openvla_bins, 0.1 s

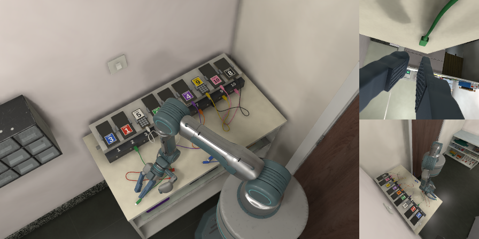R -183 356 1579, -56 82 16, 72 57 -40, 16. Base. Camera 2403, -3 -48 -88

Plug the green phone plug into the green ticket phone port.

126 132 129 125 129 126 45 128 128 128
